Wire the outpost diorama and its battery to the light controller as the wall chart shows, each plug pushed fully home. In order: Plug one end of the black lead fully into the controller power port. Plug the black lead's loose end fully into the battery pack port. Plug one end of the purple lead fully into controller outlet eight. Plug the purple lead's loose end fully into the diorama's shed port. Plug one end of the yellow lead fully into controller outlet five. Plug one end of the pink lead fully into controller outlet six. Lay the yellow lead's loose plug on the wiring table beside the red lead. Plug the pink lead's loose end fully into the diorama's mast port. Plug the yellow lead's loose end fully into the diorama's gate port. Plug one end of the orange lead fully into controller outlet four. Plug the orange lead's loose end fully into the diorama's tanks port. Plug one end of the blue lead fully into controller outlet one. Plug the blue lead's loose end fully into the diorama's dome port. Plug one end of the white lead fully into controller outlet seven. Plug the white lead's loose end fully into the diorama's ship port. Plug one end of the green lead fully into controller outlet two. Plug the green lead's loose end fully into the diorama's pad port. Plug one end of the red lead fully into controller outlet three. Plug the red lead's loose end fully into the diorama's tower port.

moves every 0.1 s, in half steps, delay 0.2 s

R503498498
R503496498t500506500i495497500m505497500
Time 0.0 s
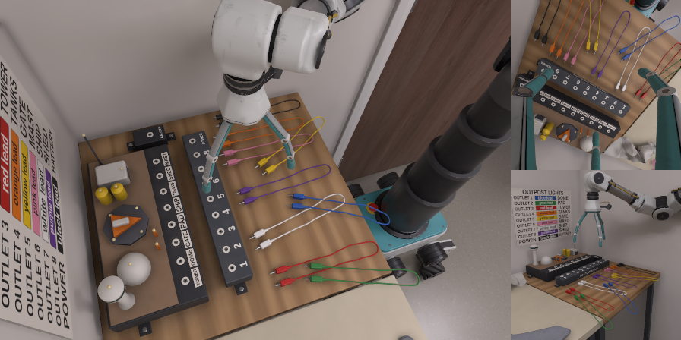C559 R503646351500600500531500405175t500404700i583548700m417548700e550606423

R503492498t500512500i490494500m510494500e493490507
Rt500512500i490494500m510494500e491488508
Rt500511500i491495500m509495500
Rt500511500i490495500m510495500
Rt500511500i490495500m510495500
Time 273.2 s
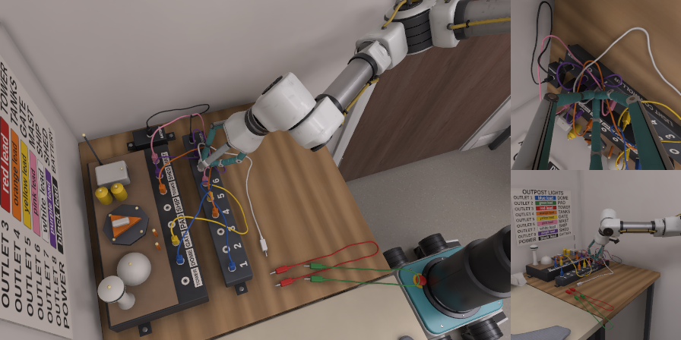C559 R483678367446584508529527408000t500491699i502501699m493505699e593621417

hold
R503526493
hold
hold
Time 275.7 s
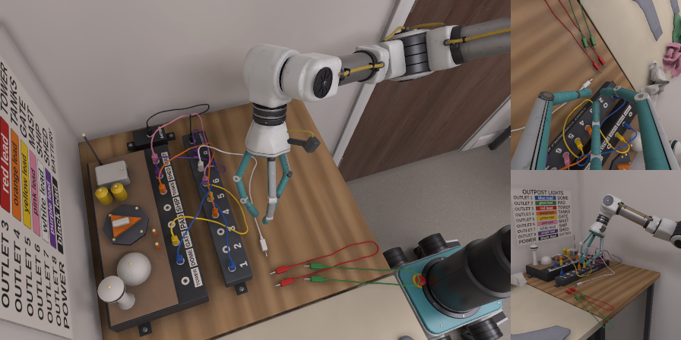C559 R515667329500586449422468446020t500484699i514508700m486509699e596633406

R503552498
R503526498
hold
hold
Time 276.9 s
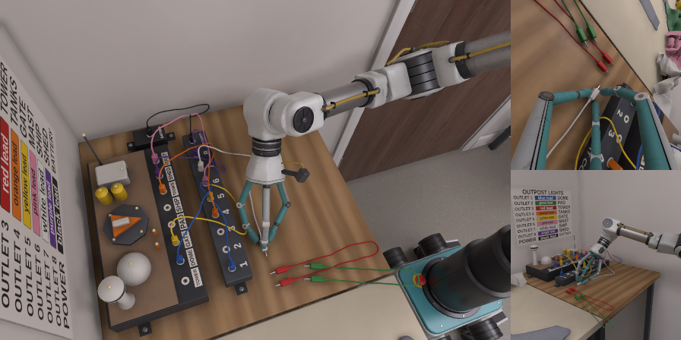C559 R516691324500578437413469461020t500484699i514508700m486509699e603640402

hold
Rt500501501i497499500m502499500
Rt500503501i496498500m503497500
Rt500504500i495498500m503497500
Rt500505500i496497500m504498500
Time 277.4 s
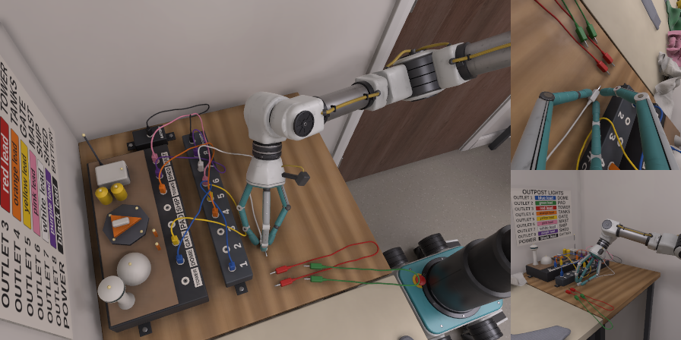C559 R516692323500578437413468461019t500485699i514508700m486509699e603641401

Rt500499500i496497500m499500500
Rt500499500i496497500m499500500
Rt500501499i499499499m501498499
Rt500507498i494497497m507495497
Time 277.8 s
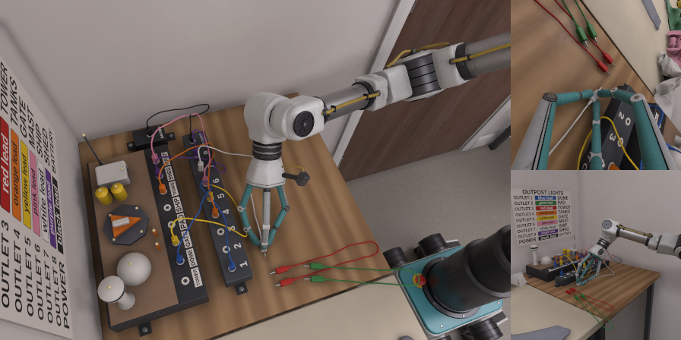C559 R516692323500578437413468461012t500487700i508504700m488508700e603641401

R502498499t500509498i491495496m510494497
R502490499i490495496m510493496
R502480499t500508497i490494496m510493496
R502468499t500507498i493496498m508493497
R502456499t500505498i498499499m506494497
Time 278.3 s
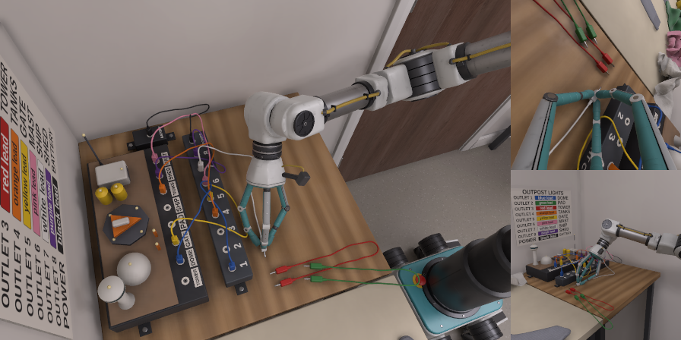C559 R516692323500578437413468461007t500490699i506503698m490508699e603641401

R503456498m506494498
R503464498
R502478499
hold
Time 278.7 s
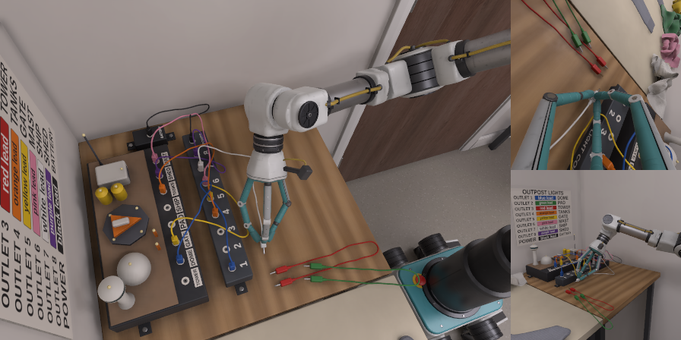C559 R516685323500578437413468461004t500490699i502501697m490508699e602639402

hold
hold
R502482499t500507498i497498499m508493497
R498462501501496504500t500509497i494497498m510491495
R482426505506484520500m511491495
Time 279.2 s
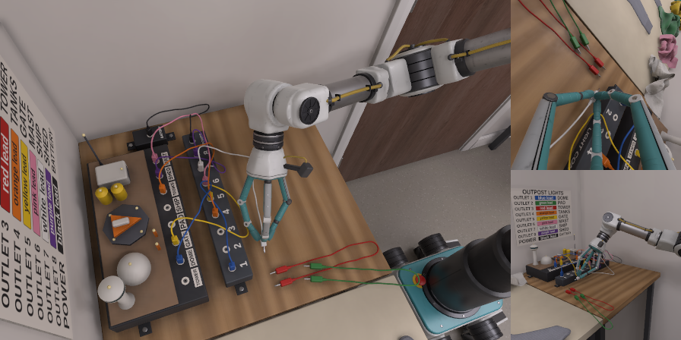C559 R516683323500578437413468461004t500490699i502501697m490508699e601639403

R462398511514470539500i494497498
R436378519525450560500t500509497
R416376525534434573500
R405398527542422580500
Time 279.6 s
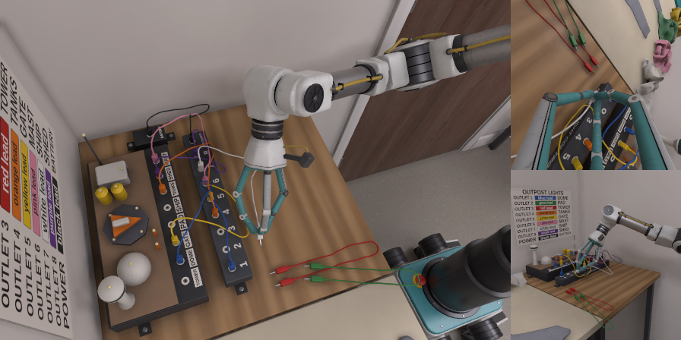C559 R512673324496580440421461453003t500490699i502501697m491508699e598635404

R402430529547418582500
R402462529554416577500t500511496i492495496m513489494
R400482530559416574500t500513495i490494495m515488493
R402494529564416568500
